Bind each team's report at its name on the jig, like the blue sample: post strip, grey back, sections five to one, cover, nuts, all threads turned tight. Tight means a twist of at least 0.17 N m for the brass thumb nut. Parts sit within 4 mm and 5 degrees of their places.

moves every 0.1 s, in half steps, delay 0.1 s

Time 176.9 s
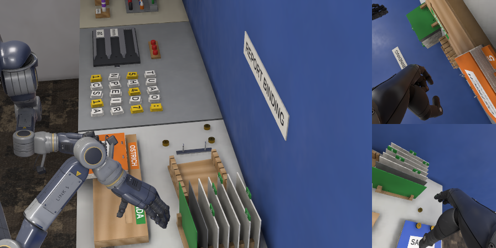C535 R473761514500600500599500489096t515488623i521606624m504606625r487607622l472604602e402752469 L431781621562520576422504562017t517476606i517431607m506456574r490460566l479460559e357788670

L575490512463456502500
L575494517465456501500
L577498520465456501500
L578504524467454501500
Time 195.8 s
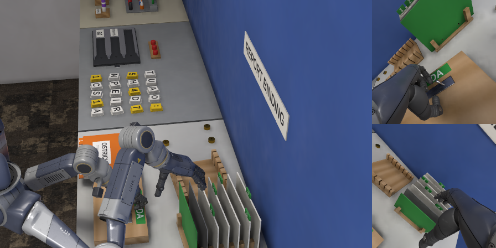C535 R495761541500600500592500540096t515488623i521606624m504606625r487607622l472604602e456752466 L455813571497600502401497484018t517476606i517429607m506457572r490459563l478460557e364799576

Li500499501
L498496501r500500501
L496492502i500501500r500501501
L496486502
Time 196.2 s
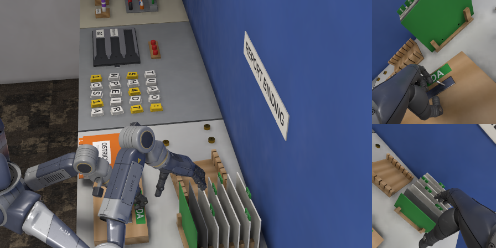C535 R495761541500600500592500540096t515488623i521606624m504606625r487607622l472604602e456752467 L455812571497600502401497484019t517476606i517428608m506456574r490459565l478460559e364799576

L498474501i500502499r500501501
L498462501
L498452501
L498450501i500501500
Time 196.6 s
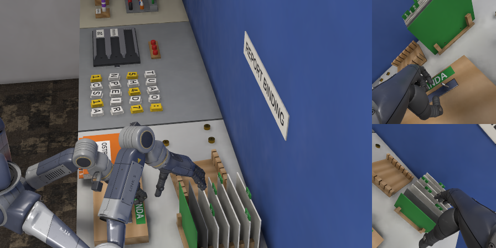C535 R495761541500600500592500540096t515488623i521606624m504606625r487607622l472604602e456752466 L455806572497600502401497484018t517476606i517430607m506456574r490460566l478460559e367798575

L496468502
L496488502
hold
hold
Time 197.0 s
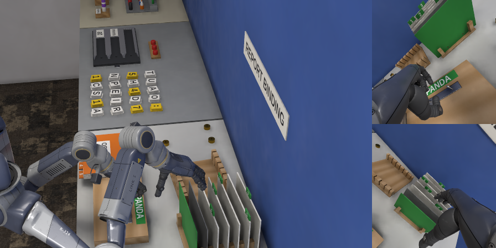C535 R495761541500600500592500540096t515488623i521606624m504606625r487607622l472604602e456752466 L455800572497600502401497484017t517476606i517430607m506456574r490460566l478460559e371797573

hold
Rr500499500 L497500499
Ri501500500m501500500r500480501l501492504
Ri502500500m502500500r501448487l503463506
Rr502437457l507439486
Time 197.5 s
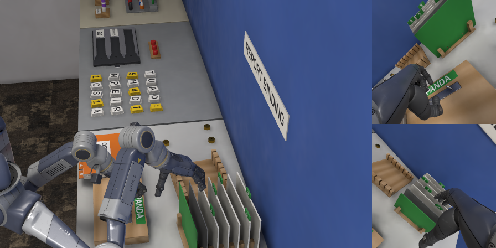C535 R495761541500600500592500540096t515488623i522605624m504606625r487595623l472600605e456752466 L455800571497600502401497484017t517476606i517430607m506456574r490460566l478460559e371797572

Ri502500500r502456447l507444457
Rr502484459l505472452
Rr501498486l501496470
Rr500500498l500501493
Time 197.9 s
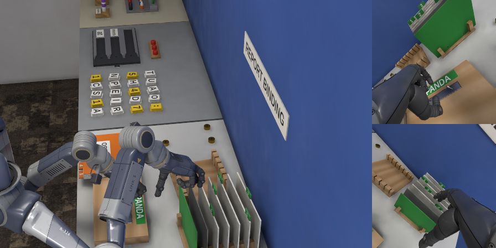C535 R495761541500600500592500540096t515488623i524605624m506606625r490540570l479538565e456752466 L455800571497600502401497484017t517476606i517430607m506456574r490460566l478460559e371797572

R501500502502500499500t500504501i500493501m500496500r500500497l500500497 L495498504499498498500
R511508504507504496500t500512501i500485501m500488500l500500498 L488496521499496498500
R526518507514510493500t500511501i500486501 L479492544500492500500
R544524512523514489500t500513500i500489500m500488500 L467490569500488500500
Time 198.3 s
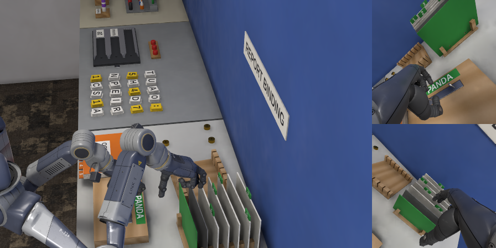C535 R498762541502600504592497538086t515495624i524594626m506599625r490540567l479539560e456754466 L454800575498600501402498482017t517476606i517430607m506456574r490460566l478460559e370797573

R553528517531516485500t500512500i500489500m500488500 L459488589500486500500
R540532514527516487500t500513500i500489500m500488500 L453488601500482500500e488506512
R521534507518512491500t500514500i500489500m501488500 L452490603501480502500
R508522503509506496500t500512500i500488500m501488500 L453492605503480501500
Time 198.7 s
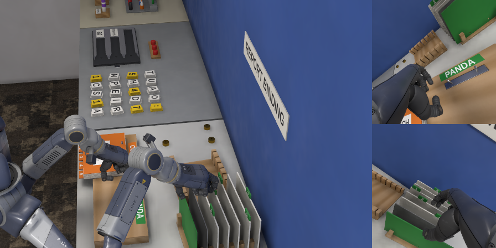C535 R508769545511597522595483525058t515510624i524581626m506584625r490540566l479539559e450764466 L445797594497600501405498470017t517476606i517430607m506456574r490460566l478460559e367799577

Rt500510500i500488500m500488500 L451494606502478499500
Rt500509500i500487500m500488500 L451496606502476499500
R496498502t500509500i500488500m500488500 L451500606502476499500
Rt500510500i500493500m500488500 L453500605502476499500
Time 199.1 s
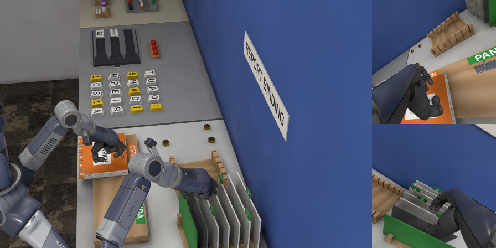C535 R509771545513596524595481523031t515522624i524566626m506570626r490540566l479539559e448768466 L435797617497600502411498454017t517476606i517430607m506456574r490460566l478460559e366800581

Rt500510500i500496500m500494500 L451498604500476500500
Rt500504500m500496500 L448498603500476500500
Rt500504500 L447498601502474499500e532492511
Rt500504499i499497499m500496499r500500499 L444494600502474499500e540488514
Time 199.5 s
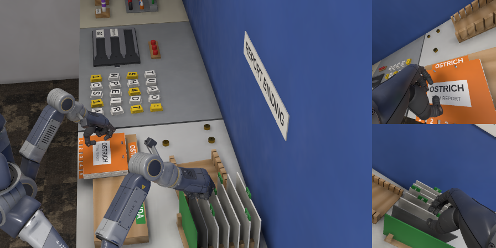C535 R509771545513596524595481523014t515532625i524561626m506561626r490540566l479539559e448768466 L425797640497600501421499439017t517476606i517430607m506456574r490460566l478460559e369799584

Rt500502500i500499500m500499500 L443490597502476499500
L441488598501478497500
Ri500501500 L438484597499478498500
Rm500501500 L438482597500478500500
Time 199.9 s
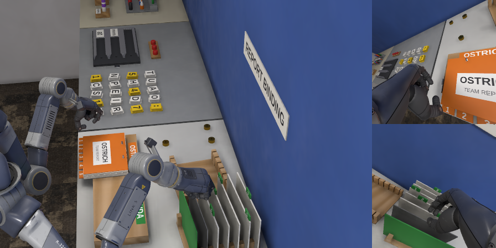C535 R509771545513596524595481523011t515534624i524560626m506559625r490540566l479539559e448768466 L412794662499600500433500426017t517476606i517430607m506456574r490460566l478460559e378796589

L437480595502480499500
L437478595502480499500
L438476592500480500500e537458576
L442474591499482498500e529456577
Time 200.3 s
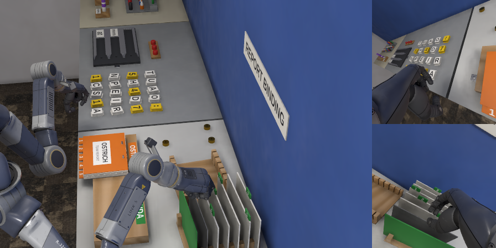C535 R509771545513596524595481523011t515534625i523560625m507560625r490540566l479539559e447768466 L399790683499600500446499416017t517476606i517430607m506456574r490460566l478460559e389789604

L445476584501484497500e514458575
L455480567502488499500
L467484547501492502500
L483490524
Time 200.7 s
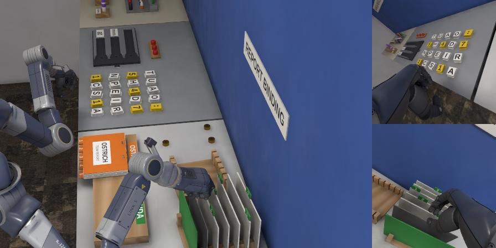C535 R509771546513596524595481523011t515534625i523560625m507560625r490540566l479539559e447768466 L389785700500600499454499411017t517476606i517430607m506456574r490460566l478460559e393780620

L495496507502498499500
hold
hold
hold
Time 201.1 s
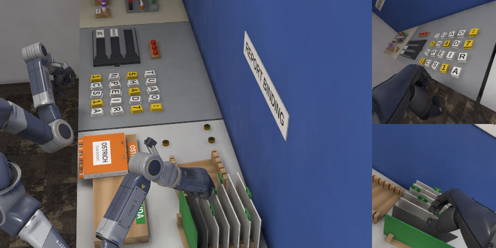C535 R509771545513596524595481523011t515534625i523560625m507560625r490540566l479539559e448768466 L387785702500600500456500410017t517476606i517430607m506456574r490460566l478460559e392779623

hold
L500500496
R496498497502500499500
hold
hold
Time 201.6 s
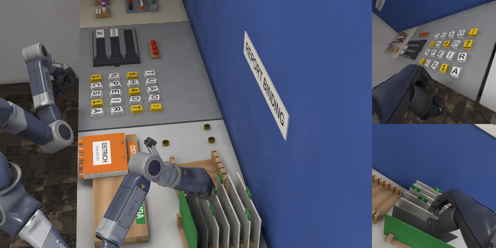C535 R508771545513596524595481523011t515534625i523560625m507560625r490540566l479539559e447768466 L388785702500600500456500410017t517476606i517430607m506456574r490460566l478460559e392779622

hold
R500512500
R500528500e492508497
R499534498
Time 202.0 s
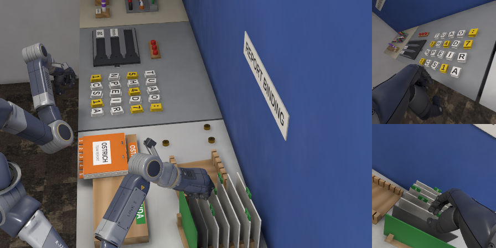C535 R508771545513596525595481523011t515534625i523560625m507560625r490540566l479539559e447769466 L388785702500600500456500410017t517476606i517430607m506456574r490460566l478460559e392779622

R499532498
R498528501
R497522499
R499514498
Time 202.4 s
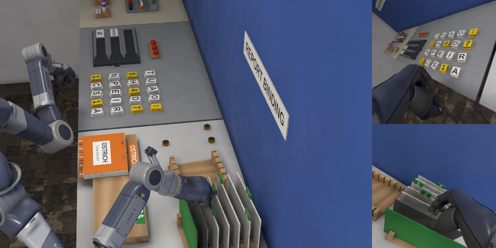C535 R509779545513596525595481523011t515534625i523560625m507560625r490540566l479539559e444772465 L388785702500600500456500410017t517476606i517430607m506456574r490460566l478460559e392779622

R499508498
R499504498498500501500
hold
hold
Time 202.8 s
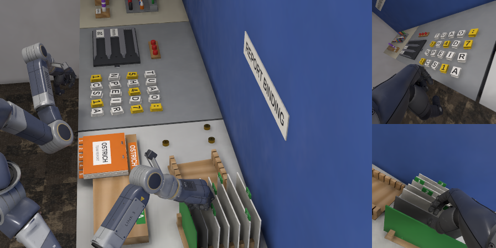C535 R509781545513596524595481523011t515534625i523560625m506559625r490540566l479539559e443773465 L387785702500600500456500410017t517476606i517430607m506456574r490460566l478460559e392779622

R499502498500500500500t500506500i500495500m500496500
hold
Ri500495500m500496501
Rt500505500i500494500m500495500
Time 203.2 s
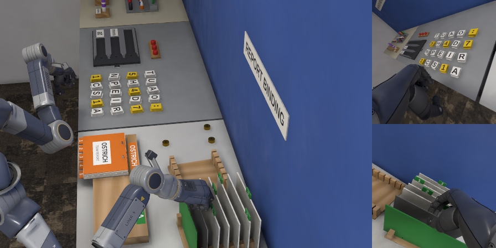C535 R509781545513596524595481523004t515537625i523557626m506556625r490540566l479539559e443773465 L388785702500600500456500410017t517476606i517430607m506456574r490460566l478460559e392779622

R497496499t500505500m500495500
Rt500505498i500498499m500499499
Rt501511495i499497497m499498497r500500498l500500498
Rt501515493i498495496m499496496r500500497l501500497
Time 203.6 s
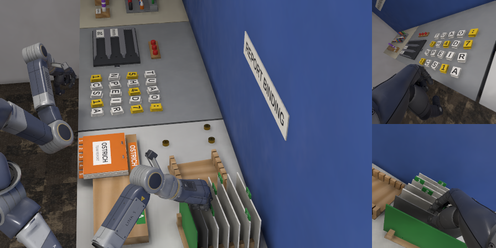C535 R509781545513596524595481523000t515539626i524554626m507553626r490540566l479539559e443773465 L388785702500600500456500410017t517476606i517430607m506456574r490460566l478460559e392779622

R497494499t501513495i498494497m499495497
R497490499i498493498m500494498r500500497l501501497
R497482499r500500497
R499470498l500500498
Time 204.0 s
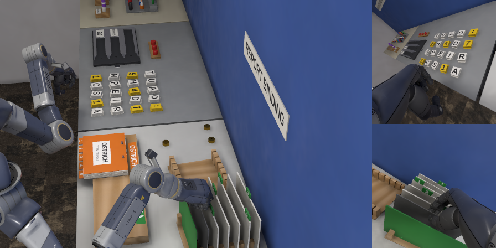C535 R509780545513596524595481523000t515541624i523555625m506554625r490540563l479539556e443773465 L388785702500600500456500410017t517476606i517430607m506456574r490460566l478460559e392779622

R499458498r500500497l500500498
R497446499
R497436499r500501497l500501498e532458502
R497424499e535450503
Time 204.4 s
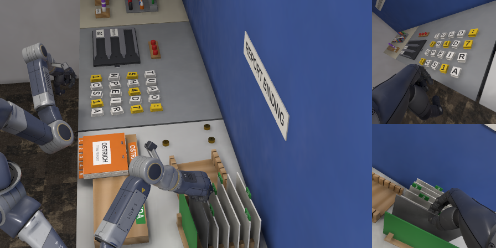C535 R509772545513596524595481524000t515541624i523554625m507554625r490540559l479540554e447769466 L388785702500600500456500410017t517476606i517430607m506456574r490460566l478460559e392779622

R497414499e536444509
R497408499r500501499l500501498e537438511
R498406501504496494500
R495406504512492483500
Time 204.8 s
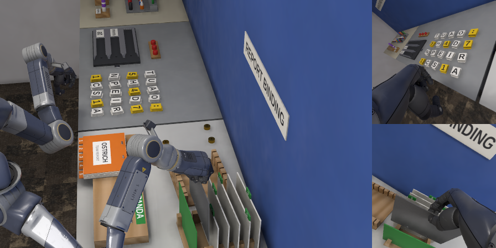C535 R509754545513596524595481523000t515541624i523554625m507554625r490541557l479541552e455756467 L388785702500600500456500410017t517476606i517430607m506456574r490460566l478460559e392779622

R489406514517488472500r499501499
R483410528523486464500e500498500
R475422545525486459500
R467442556526488456500
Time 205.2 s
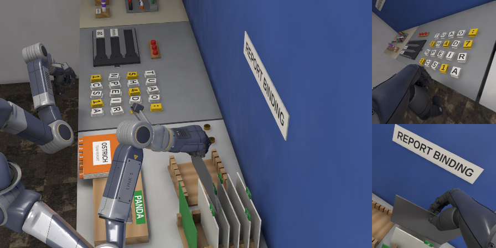C535 R507733550528589537588461528000t515541624i523554625m507554625r490542556l478542551e456752467 L388785702500600500456500410017t517476606i517430607m506456574r490460566l478460559e392779622

R456466566526492454500
R446488571526494454500
R437510566526496456500e457592539
R431526558525498459500e435604540
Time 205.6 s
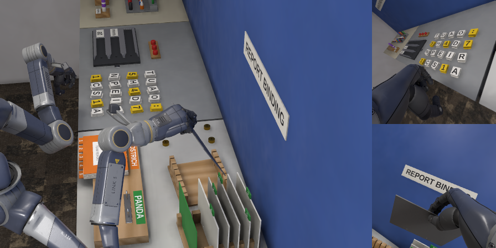C535 R500724564552566554567429523000t515541624i523554625m507554625r490542556l478542551e453764473 L388785702500600500456500410017t517476606i517430607m506456574r490460566l478460559e392779622

R428536548522500463500e414610542
R429542537519502466500e395606540
R434546528516504470500e378594533
R436548520514506473500e368578526
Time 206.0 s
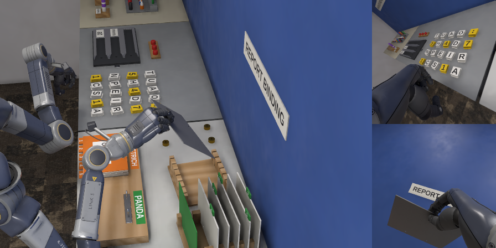C535 R485731576566540563544411509000t515541624i523554625m507554625r490542556l478542551e435786482 L388785702500600500456500410017t517476606i517430607m506456574r490460566l478460559e392779622

R441546515511506477500
R449542509509504482500
R455538504507504483500
R460536500506504486500
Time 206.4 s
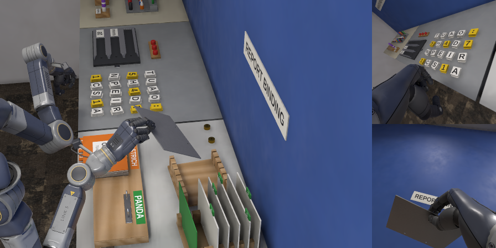C535 R472740580574522564529404500000t515541624i523554625m507554625r490542556l478542551e407800487 L387785702500600500456500410017t517476606i517430607m506456574r490460566l478460559e393779622

R462532500507504488500
R466528499505504488500
R462532499505504488500
R454540496506506486500
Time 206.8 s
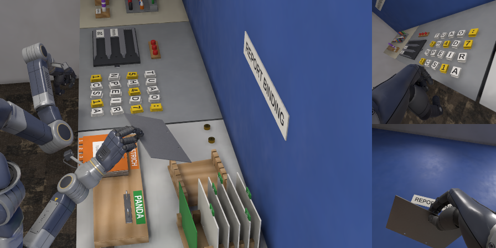C535 R464747581577512562520402495000t515541624i523554625m507554625r490542556l478542551e384802490 L388785702500600500456500410017t517476606i517430607m506456574r490460566l478460559e393779622

R439552494507506483500e454490474
R428564488506508481500e470490461
R419572484507510479500e487492455
R414576479507512479500e507494459
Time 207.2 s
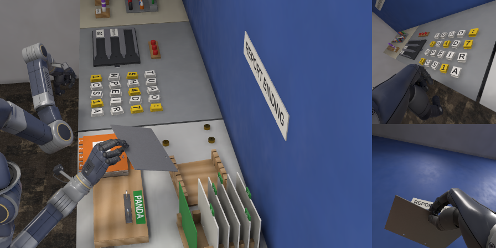C535 R452759580581501559509401490000t515541624i523554625m507554625r490542556l478542551e371799486 L387785702500600499456500410017t517476606i517430607m506456574r490460566l478460559e393779622

R416578474504514480500e521498465
R421580470502518481500e525502474
R426580467499520485500e519502489
R432580466496522487500e511502499
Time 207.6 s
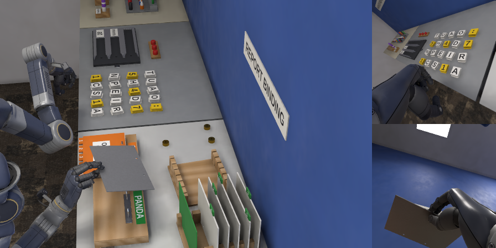C535 R433776575585487551493401487000t515541624i523554625m507554625r490542556l478542551e374798478 L387785702500600500456500410017t517476606i517430607m506456574r490460566l478460559e393779622

R448570470491524491500
R470552479488524495500
R488532490490518498500
R497514495
